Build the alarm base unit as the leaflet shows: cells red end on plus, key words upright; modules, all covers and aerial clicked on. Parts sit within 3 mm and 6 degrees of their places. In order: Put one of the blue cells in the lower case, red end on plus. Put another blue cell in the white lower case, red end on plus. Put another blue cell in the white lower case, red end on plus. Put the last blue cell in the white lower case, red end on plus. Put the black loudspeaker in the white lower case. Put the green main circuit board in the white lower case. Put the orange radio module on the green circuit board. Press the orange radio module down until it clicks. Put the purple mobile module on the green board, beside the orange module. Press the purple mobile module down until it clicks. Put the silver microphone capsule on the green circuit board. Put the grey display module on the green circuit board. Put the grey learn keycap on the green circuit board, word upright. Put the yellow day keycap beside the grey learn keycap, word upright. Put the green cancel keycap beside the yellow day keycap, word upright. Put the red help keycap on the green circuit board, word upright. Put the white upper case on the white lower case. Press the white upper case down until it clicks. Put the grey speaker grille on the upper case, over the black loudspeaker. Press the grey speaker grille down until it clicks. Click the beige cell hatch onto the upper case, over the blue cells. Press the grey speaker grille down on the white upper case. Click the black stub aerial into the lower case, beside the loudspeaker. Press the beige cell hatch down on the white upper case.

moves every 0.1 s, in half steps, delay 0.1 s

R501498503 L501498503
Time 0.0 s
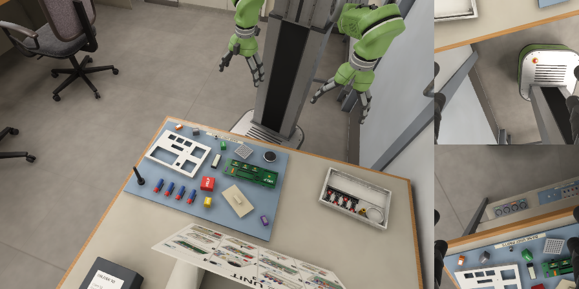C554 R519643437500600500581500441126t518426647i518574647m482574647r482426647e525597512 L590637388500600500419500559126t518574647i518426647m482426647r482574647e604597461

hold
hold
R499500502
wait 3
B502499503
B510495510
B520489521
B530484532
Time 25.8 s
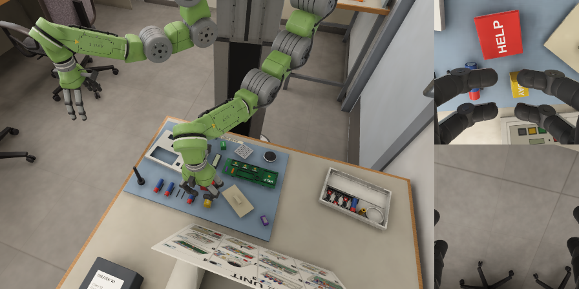C554 R381658419500600500491500400126t518426647i518574647m482574647r482426647e445622451 L483681340508599494593490464016t518516631i518484630m482484631r482516631e529628401

L467510505503500499500
L483508504
L495504502499500502500
hold
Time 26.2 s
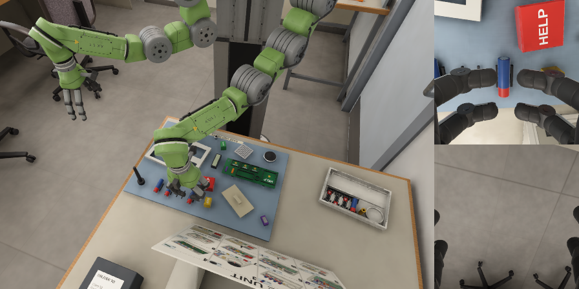C554 R380658419500600500491500400126t518426647i518574647m482574647r482426647e445622451 L475683340510599497593489464016t518516631i518484630m482484631r482516631e523623398

hold
L502500501
hold
hold
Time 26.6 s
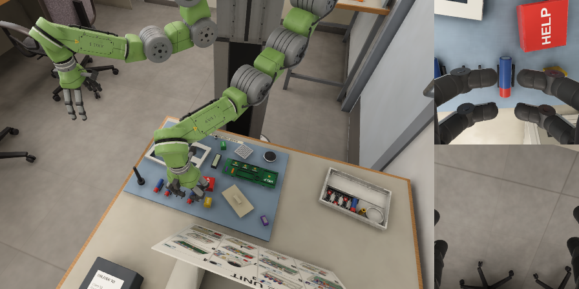C554 R381658419500600500491500400126t518426647i518574647m482574647r482426647e445622451 L475684340510599496593489464016t518516631i518484630m482484631r482516631e523624398

hold
hold
L506496502
hold
hold
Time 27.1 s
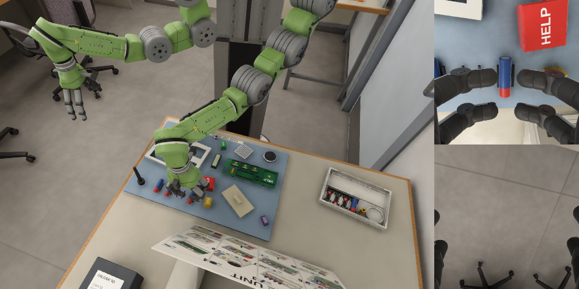C554 R381658419500600500491500400126t518426647i518574647m482574647r482426647e445622451 L475684340510599496593490464016t518516631i518484630m482484631r482516631e523624398

hold
L504506502
L504516502
L504524502
L502528501t500498500i500502500m500502500r500498500
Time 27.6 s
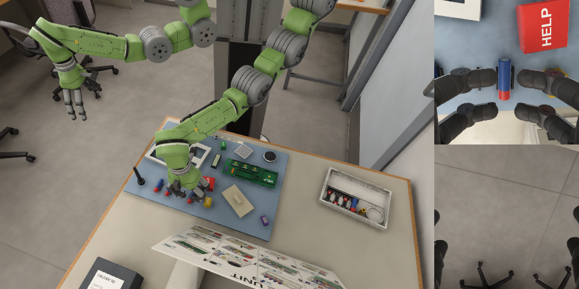C554 R381658419500600500491500400126t518426647i518574647m482574647r482426647e445622451 L475686340510599496593489464016t518516631i518484630m482484631r482516631e523624398

L504526502t500497499i500503499m500503499r500497499
L502516501t500498500i500501500m500501500r500498500
L502508501t500498499i500503499m500503499r500497499
Lt500500501i500500501m500500501r500500501
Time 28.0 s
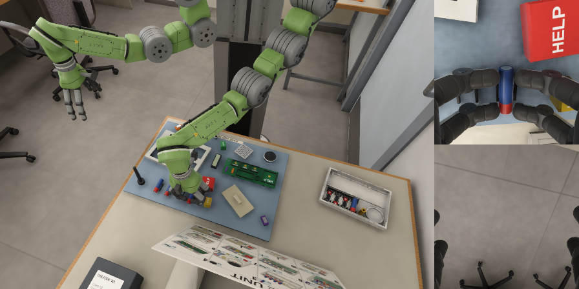C554 R381658419500600500491500400126t518426647i518574647m482574647r482426647e445622451 L475691340510599496593489464011t518514630i518486630m482486630r482514630e523626398

hold
Lt500498501i500502501m500502501r500498501
Lt500495500i500505500m500505500r500495500
Lm500506500
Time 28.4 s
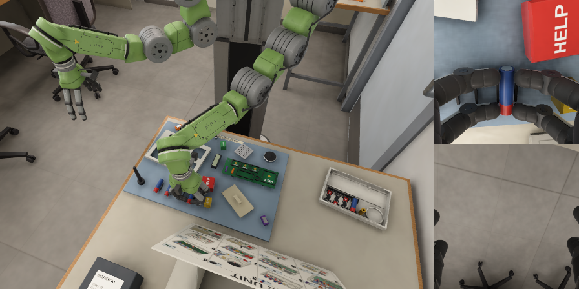C554 R381658419500600500491500400126t518426647i518574647m482574647r482426647e445622451 L475691340510599496593489464010t518513631i518487631m482487631r482513631e523626398

Lt500499499i500503498m500503498r500497498
Lt500497497i500506496m500506496r500494496
Lt500496496i500508494m500508494r500492494
Lt500495496m500509494
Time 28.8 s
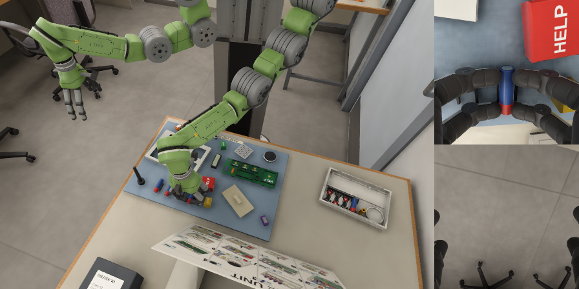C554 R381658419500600500491500400126t518426647i518574647m482574647r482426647e445622451 L475691340510599496593490464008t518512631i518488631m482488632r482512631e523626398

Li500509495r500491495
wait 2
L504490502
L504480502
L508466501500496500500
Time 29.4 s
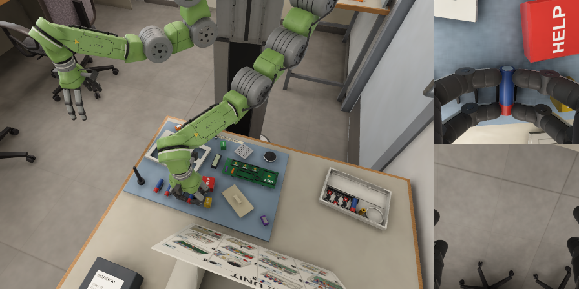C554 R381658419500600500491500400126t518426647i518574647m482574647r482426647e445622451 L475690340510599496593489464008t518512631i518488631m482488631r482512631e523626398

L514456502500490500500
L532458501500476500500
L552466501501462498500
L572478501501446498500
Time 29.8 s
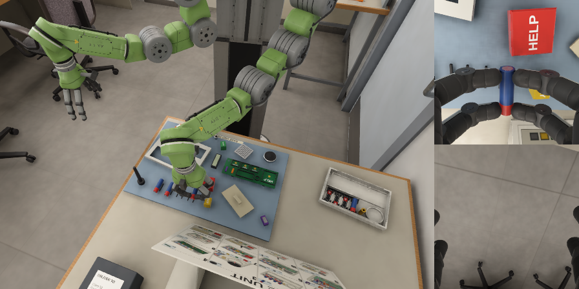C554 R380658419500600500491500400126t518426647i518574647m482574647r482426647e445622451 L480682340510599497597490476008t518512631i518488631m482488631r482512631e526625399

L587490501502434496500
L596498500502428496500
L598500501502426496500
L598500501502426496500
